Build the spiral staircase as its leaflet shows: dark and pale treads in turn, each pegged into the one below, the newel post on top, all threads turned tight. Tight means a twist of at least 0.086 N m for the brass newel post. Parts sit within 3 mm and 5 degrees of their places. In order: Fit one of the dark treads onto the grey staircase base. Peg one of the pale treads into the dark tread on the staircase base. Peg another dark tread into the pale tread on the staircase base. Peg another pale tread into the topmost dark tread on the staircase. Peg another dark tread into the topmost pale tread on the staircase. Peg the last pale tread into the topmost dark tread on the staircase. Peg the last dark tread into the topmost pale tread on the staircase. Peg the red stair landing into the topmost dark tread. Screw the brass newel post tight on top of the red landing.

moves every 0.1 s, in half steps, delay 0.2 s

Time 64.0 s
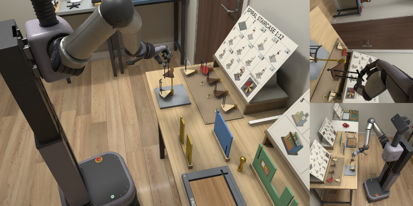C542 R510654483562578487543480588000t515532590i517543592m506538552r492536547e474567419

hold
hold
R498516501500498500500
R498536501498498499500
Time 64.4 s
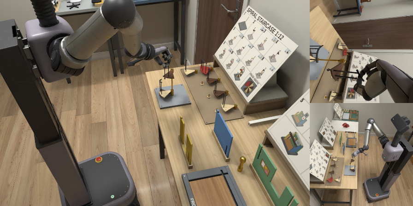C542 R510655483562578487543480588000t515532590i517543592m506538552r492536547e475567419

R497566503e545552524
R496588505498502499500e557570539
R492594506499508498500e561578552
R488590507501516498500e555578561
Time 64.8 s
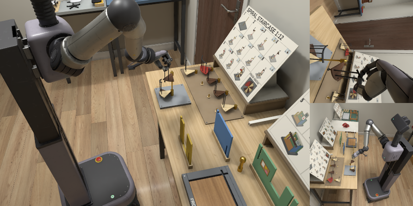C542 R510661483562577487542481589000t515532590i517543592m506538552r492536547e478570421

R486576506501520498500e544572562
R486564506501520498500
R489546503500514500500
R493532502
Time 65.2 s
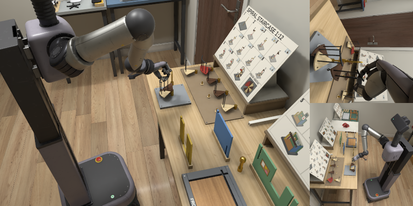C542 R509675484561577482549481585000t515532590i517543592m506538552r492536547e487583429

hold
R498508501
hold
hold
